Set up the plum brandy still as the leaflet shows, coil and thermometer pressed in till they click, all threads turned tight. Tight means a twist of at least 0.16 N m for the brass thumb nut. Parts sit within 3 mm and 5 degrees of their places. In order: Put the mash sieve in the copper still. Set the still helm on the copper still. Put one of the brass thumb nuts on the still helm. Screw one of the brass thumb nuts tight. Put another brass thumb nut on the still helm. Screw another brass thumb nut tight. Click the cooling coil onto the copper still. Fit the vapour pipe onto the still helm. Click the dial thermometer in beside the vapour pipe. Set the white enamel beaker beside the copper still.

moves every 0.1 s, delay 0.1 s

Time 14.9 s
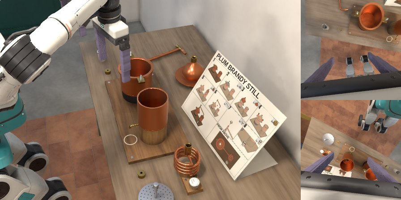C543 R470666462500600500442500582128e433610398 L424680549500600500558500418128e358624583

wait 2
R501500497500502500500
R502500493501505500500
R504500488502508500500
R505500483502510499500
R505500480503513500500e492506482
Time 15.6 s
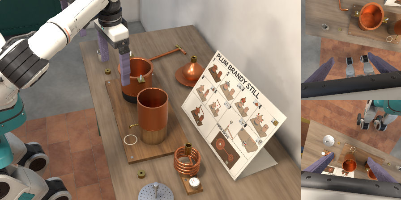C543 R472666458501600502452498587128e432612394 L424680549500600500558500418128e358624583

R505502477504516501500e490507480
R505504474504518501500
R505507473505520501500
R504510473505521503500
R502513474506522504500e491521475
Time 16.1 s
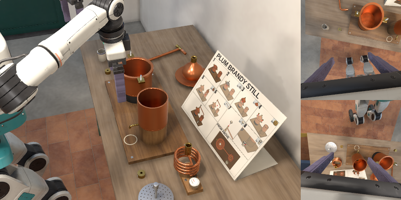C543 R475669444500599512485488598128e427620380 L424680549500600500558500418128e358624583

R500517477507522505500e491524475
R498520482507522507500e494529476
R497524487507521509500e498531480
R496526493507520510500e501534483
R494527500506518510500e504536486
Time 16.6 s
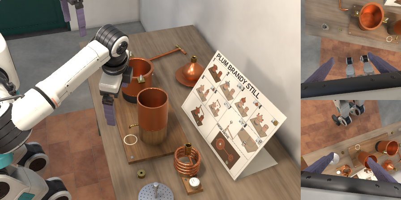C543 R474680435494596527528475593128e425637368 L424680549500600500558500418128e358624583

R492528507505516511500e508536491
R491527515505515512500e511537495
R489525521504513512500e515537500
R488522527503510511500e519535505
R487519531501508510500e521530509
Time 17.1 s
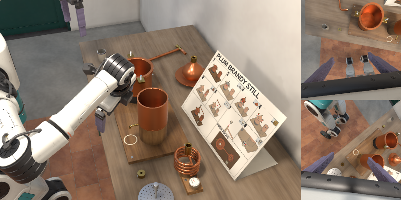C543 R469694444483591538556477579128e431656366 L424680549500600500558500418128e358624583

R486516533500506510500e522525513
R485513533499505508500e522522516
R484510533498504507500e522516518 Le500500500
R484507532497503505500e523510520
R484505531495502504500e523505521
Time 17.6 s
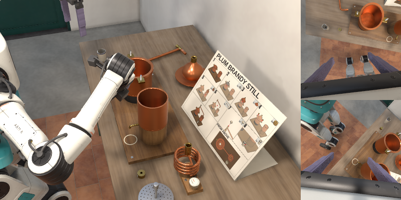C543 R460701462473589537566488574128e443667375 L424680549500600500558500418128e358624583

R485505527495502502500e520501520
R486503523495502501500e517499519
R488502519495502500500e515498518
R489501516495501500500e513495516
R491501513496501499500e510494513
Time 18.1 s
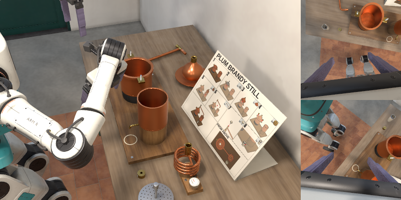C543 R453703474473592529568498573128e453666386 L424680549500600500558500418128e358624583

R493501510496501498500e508494511 Le500500500
R494501508497501499500e505496509
R496500506498501499500e504497507
R497500503e502498504
R498500501499500500500e501498502
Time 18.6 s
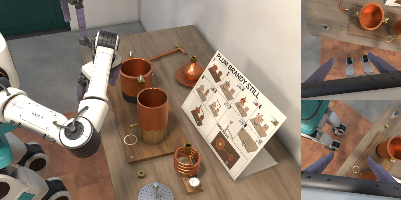C543 R450703478476594524570500572128e456664391 L424680549500600500558500419128e358624583

hold
hold
hold
R508505491500500500483
R516510480500500500460
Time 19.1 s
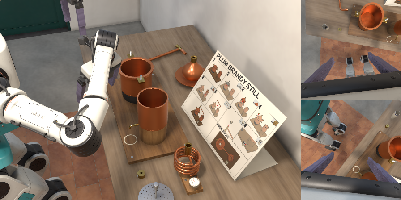C543 R451704477475594523570500572128e455664390 L424680549500600500558500418128e358624583

R522514469500500500460
R527517463500500500460
R530519460500500499460
R531520459500500499460
R531520459500500500473
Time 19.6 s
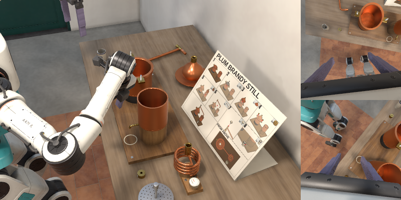C543 R466713457475594524569500572055e445665377 L424680549500600500558500418128e358624583

R532521460
R532521460
R532520460
R532519461
R532520461
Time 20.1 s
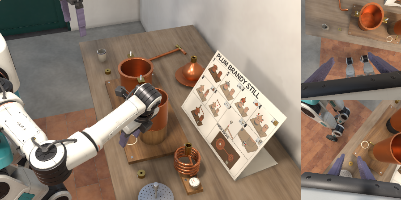C543 R483724435475594525569500572049e441666373 L424680549500600500558500418128e358624583

R532520460
R532520460
R531520461
R530519464
R524515472e511502511
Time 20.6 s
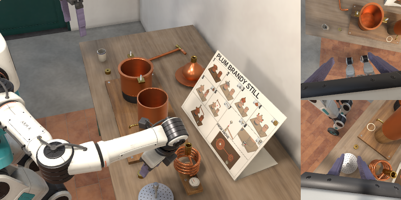C543 R500735414475593525570500572049e445669377 L424680549500600500558500418128e358624583

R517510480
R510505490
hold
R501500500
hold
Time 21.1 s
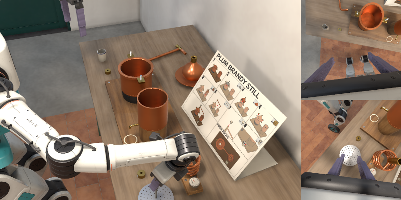C543 R505738408475594524569500572049e448669380 L424680549500600500558500418128e358624583

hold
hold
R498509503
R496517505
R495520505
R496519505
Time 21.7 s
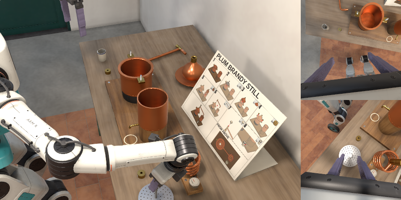C543 R504742409475594524569500572049e447670379 L424680549500600500558500418128e358624583

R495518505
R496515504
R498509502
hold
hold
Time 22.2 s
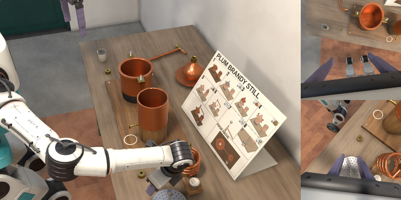C543 R502750411475594524570500572049e447671379 L424680549500600500558500418128e358624583

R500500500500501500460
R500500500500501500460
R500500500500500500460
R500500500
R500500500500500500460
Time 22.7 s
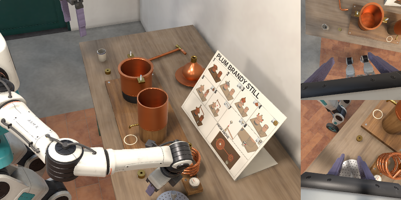C543 R502750411475594524570500572032e447671379 L424680549500600500558500418128e358624583

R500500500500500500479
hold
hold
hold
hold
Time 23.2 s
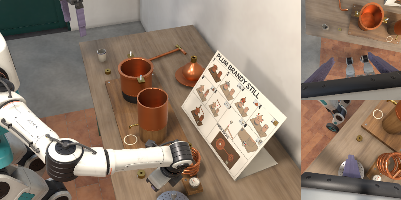C543 R502750411475594524570500572000e447671379 L424680549500600500558500418128e358624583

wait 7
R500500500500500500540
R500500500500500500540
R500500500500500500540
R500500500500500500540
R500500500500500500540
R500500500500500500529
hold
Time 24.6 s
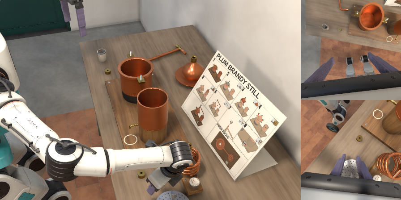C543 R502750411475594524570500572048e447671379 L424680549500600500558500418128e358624583

hold
R500496500 L499503501500498500490
R500487500 L495510502500494500500
R501479499500502500500 L492517503500490500474
R503476498500506500500 L490522503500486500500
R508477497500510500500 L489525503500483500484
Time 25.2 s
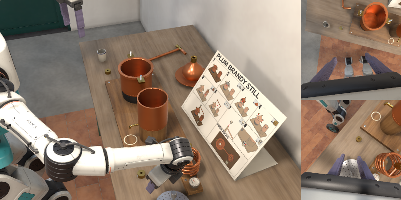C543 R502744411476594525572500570048e446669378 L421685550500600500567500425102e355626586

R514479493500514500500 L488526504500482500500
R519483489500517500500 L489526505500482500484
R521487486500517500500 L489527505499482500500
R521493483499517500500 L489527504499482500484e491504507
R519501481499517500500 L489526504500482500500
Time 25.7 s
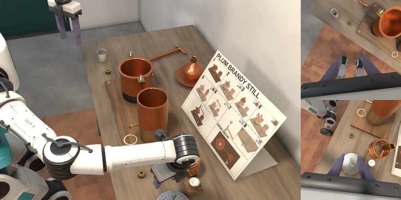C543 R511734406484594530588500547048e447668380 L415700552500600500588500452059e350629591

R515507483500515499500 L489526504500482500500
R511509488500511499500 L490527504500482500500
R508507493499506500500 L490527505500482500500
R504504498499502500500 L490526505500482500500
L489526505500482500500
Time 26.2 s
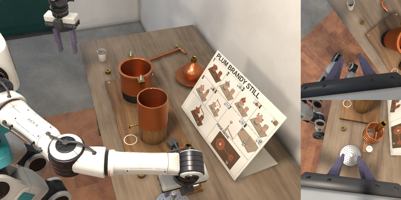C543 R518737399490594533596500528048e449670382 L409714554500600500599500485054e347633594

L488526505500482500500
L488526506500483500500e495505504
L489525506500483500500
L490522505500484500500
L491518504500488500500
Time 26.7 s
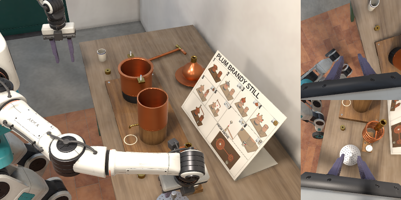C543 R518737399491594532596500528048e449670382 L403728557500600500598500518054e344636597

L494512504500493500500
hold
L499501500
L500500500500500500500
hold
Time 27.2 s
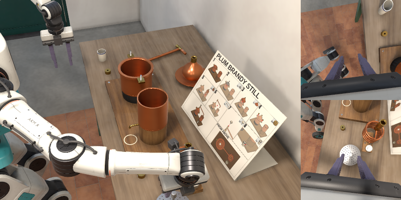C543 R518737399491594532596500528048e449670382 L401733559500600500596500527054e343638598

hold
R499509503501501500500
R498519506
R498522507
R498520507
R498518507
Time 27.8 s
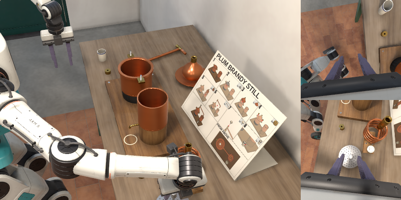C543 R517746402491594533596500527048e449672381 L401733559500600500596500527054e343638598

R499515505
R499509503
hold
R500500500
R501500500500500500460
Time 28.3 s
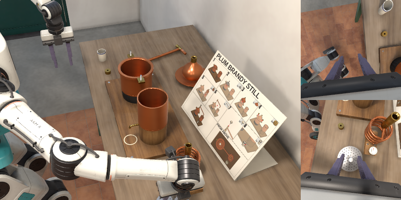C543 R516750403491594533596500527048e449673382 L401733559500600500596500527054e343638598

R500500500500500500460
R500500500500500500460
R500500500500500500460
hold
hold
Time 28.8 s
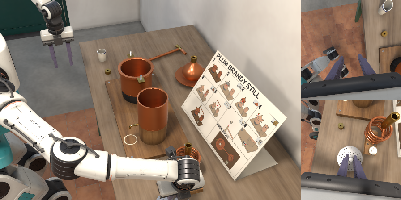C543 R516750403491594533596500527017e449673382 L401733559500600500596500527054e343638598

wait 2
R500490500
R500478501500501500500
R499462503500504500500
R498452507501506500500
R496448511501508500500
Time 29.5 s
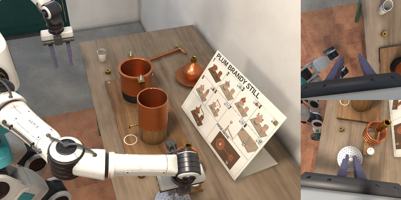C543 R516738404492594533597500523017e446669378 L401733559500600500596500527054e343638598

R495448515501508500500
R493449518500508500500
R492450522500508500500
R491454528501508500500
R490459533501508501500
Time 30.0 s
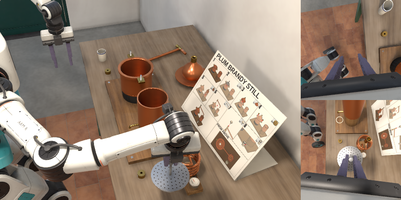C543 R513711414498594534600499508017e443665375 L401733559500600500596500527054e343638598

R488465538501508501500
R487469543501508500500
R487473545501508500500e507494507 Le500501500
R487476547501508500500
R487478548501509500500
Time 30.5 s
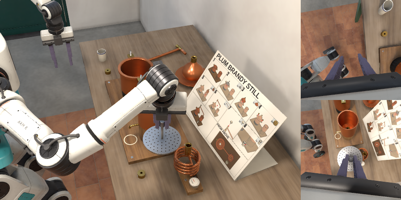C543 R506693436503594534600500492017e447662379 L401733558500600500596500527054e343638598

R486481549500509501500
R486482549500508501500
R486483549501508500500
R486484550501508500500
R486485550501508500500
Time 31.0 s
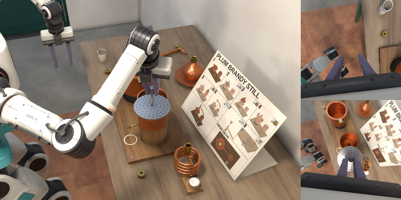C543 R498683463508594533597500476017e456659391 L401733559500600500596500527054e343638598

R486486551500508500500e515488531 L500500500
R486487551500508500500
R487488550501509500500
R487490551501509500500
R487493551500508500500
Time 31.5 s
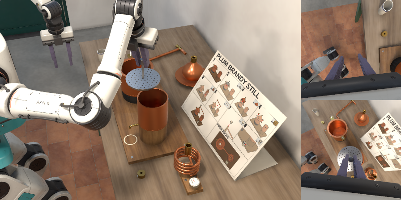C543 R491677491513594532592500461017e463653411 L401733558500600500596500527054e343638598

R487495552500508500500
R488499552501508499500
R489503552501508499500
R490509551501508500500
R491516549501508500500
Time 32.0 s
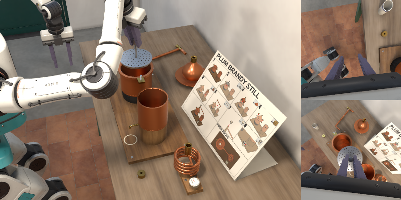C543 R484676519518594529585500447017e465648436 L401733558500600500596500527054e343638598

R494524546501508500500
R497532540500508500500
R501540532500508500500
R503543524501508499500
R504537514501506499500
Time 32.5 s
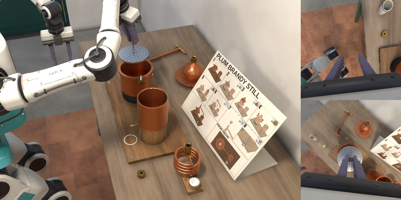C543 R482693541522594526575500434017e463654453 L401733559500600500596500527054e343638598

R503527507500504500500
R502514502
R501504500500501500500
hold
hold
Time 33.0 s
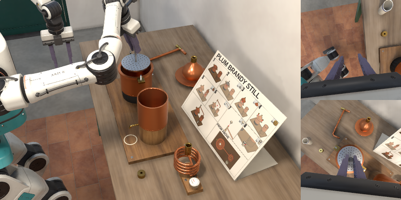C543 R483703544524594525572500430017e463658455 L401733558500600500596500527054e343638598

R499510499
R498521499
R499532499
R500538499
R500541500
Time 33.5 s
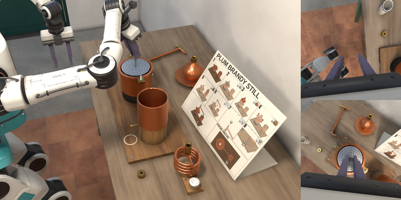C543 R483714544524594525572500430017e463664453 L401733558500600500596500527054e343638598

R500539500
R500531500
R500522500
R500515500
R499510500
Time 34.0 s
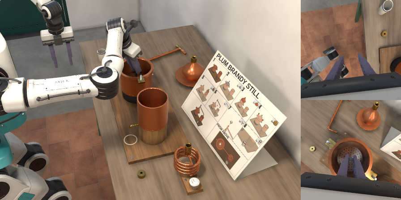C543 R483731544524594525572500430017e463672452 L401733558500600500596500527054e343638598

hold
R500500500
hold
hold
R500500500500500500519
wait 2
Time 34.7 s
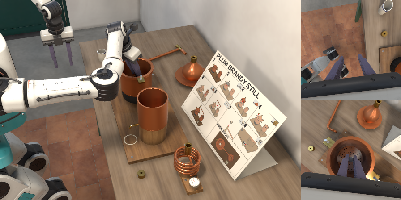C543 R483733544524594525572500430017e463672452 L401733558500600500596500527054e343638598

hold
R500499500
R500492500
R500484500
R500479500
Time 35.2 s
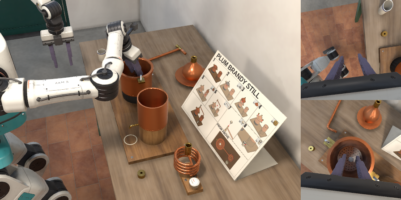C543 R483731544524594525572500430036e463671452 L401733558500600500596500527054e343638598

R501479501
R507481505
R514483510500500500520
R520482515
R523482518
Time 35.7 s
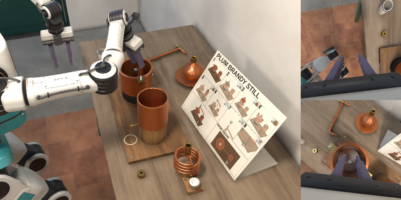C543 R487720547524594525572500430037e462665457 L401733558500600500596500527054e343638598

R520485515
R515489509
R508494504
hold
R501500500
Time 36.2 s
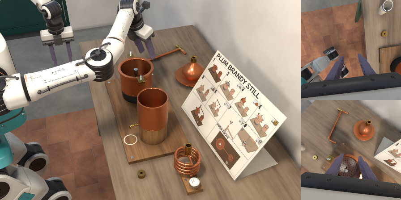C543 R495714552524594525572500430056e459662464 L401733558500600500596500527054e343638598

hold
B501500500
B507500500
L500500500 B520500500
R501501501 B534500500
B546500499
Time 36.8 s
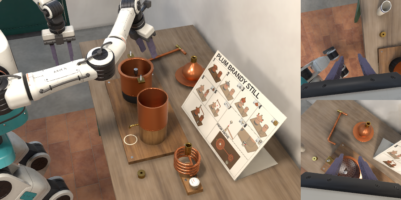C543 R499713555524594525572500430056e466662469 L405732561500600500596500527054e349638602

B555500499
B560500499
B560500500
B557500500
B551500499
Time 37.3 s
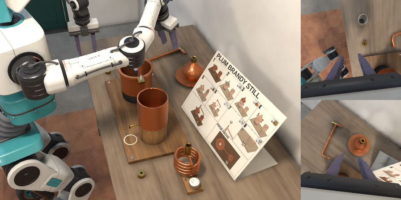C543 R525714573524594525572500430056e491662487 L431733579500600500596500527054e375638621

B542500499
B530500500
B516500500
hold
hold
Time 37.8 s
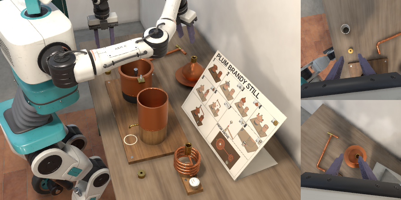C543 R539714583524594524571500430056e503662495 L445733589500600500596500527054e387638629

hold
hold
hold
hold
hold
R504508496
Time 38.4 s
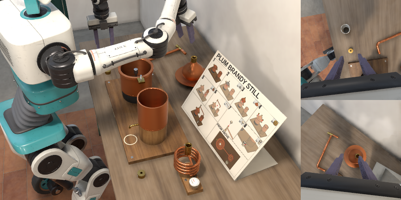C543 R539714582524594525571500430056e502662494 L445733589500600500596500527054e387638628

R509518492
R514527488
R516531485
R514526487500499500500
R510519491
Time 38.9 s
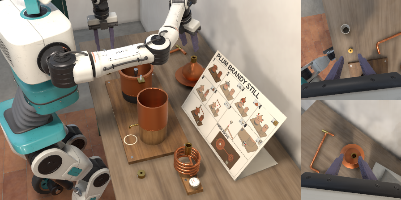C543 R545726577524594524571500430056e505669489 L445733589500600500596500527054e387638629

R505509496
R501503499
hold
hold
R501507502
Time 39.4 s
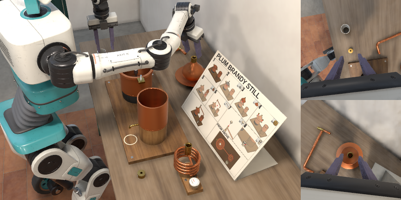C543 R547729575524594525572500431056e505670488 L445733589500600500596500527054e387638629

R501515503
R502518504
R503517505
R503515504
R503512503
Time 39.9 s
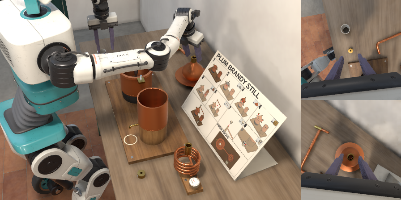C543 R548738577524594525572500431056e503674491 L445733589500600500596500527054e387638628

R502507502
hold
hold
R500500500500500500460
R500500500500500500460
R500501500500500500460
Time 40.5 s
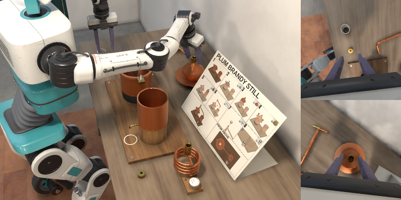C543 R549740578524594525572500431054e503675492 L445733589500600500596500527054e387638628

R500500500500500500460
R500500500500500500473
hold
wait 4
R499491499500499500500
R497479498500497500500
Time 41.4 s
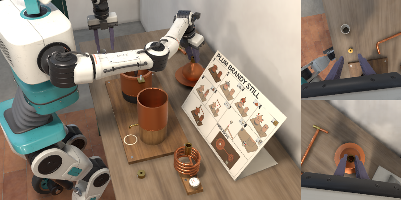C543 R548739577523594524572500431028e503674492 L445733589500600500596500527054e387638628

R491463495500492500500
R482454491500487500500
R478451489501485500500
R477452487501484500500
R476452487500484500500
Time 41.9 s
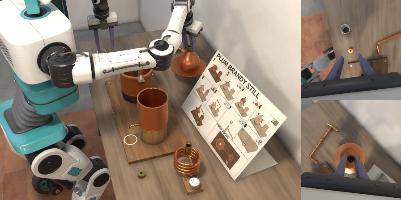C543 R539717573517594529586500449028e507665481 L445733589500600500596500527054e387638629

R474453486500484500500
R472455484500484500500
R469458481500483500500
R465463478500483500500
R462470475500484501500
